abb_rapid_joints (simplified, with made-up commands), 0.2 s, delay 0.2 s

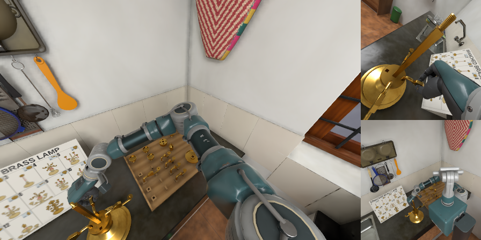R joints 85 26 -104 97 96 -37 -23, 482 99 156, 3 3 -100, 4 100 3, 0, tips 15 35 124, 16 55 125, 6 45 63, -10 43 56, -22 42 51. Torso joints 863. Base. Head -40 38. Camera 121 -58 701, 60 -51 -62, -64 -77 0
MoveAbsJ [85.3,26.1,-104.1,97.4,96.5,-37.4,-23.3], v10, fine, tool0;
g_MoveTo 0.0;
Set_thumb [15.2,35.2,123.7];
Set_index [16.2,54.6,125.4];
Set_middle [6.2,44.6,62.9];
Set_ring [-10.1,43.5,55.8];
Set_little [-22.0,41.8,50.8];
Set_torso [863.1];
Set_base [0.0,0.0,0.0];
Set_head [-40.0,37.9];

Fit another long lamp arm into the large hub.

MoveAbsJ [84.4,26.0,-104.6,97.2,95.2,-36.5,-22.6], v30, fine, tool0;
Set_thumb [17.1,50.5,118.3];
Set_index [19.1,38.9,118.6];
Set_ring [-10.2,43.7,55.5];
Set_little [-21.6,41.8,51.0];
Set_base [-0.2,0.1,0.0];
